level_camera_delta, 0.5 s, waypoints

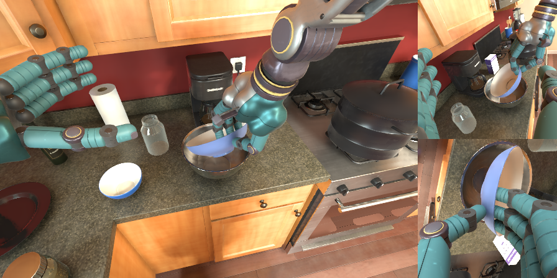R 58 408 454, -23 90 36, -50 -43 75, 3, tips 0 -17 229, 37 20 234, 0 15 232, -37 21 235. L -248 209 379, 78 7 62, 59 26 -76, 202, tips 0 120 232, 37 -117 234, 0 -117 234, -37 -117 234. Camera 644, -4 67 74, 100 5 0

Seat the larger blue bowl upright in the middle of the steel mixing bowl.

R501563499502499501497t500509497i500488495m500495498r500487494 L500500500500500500500
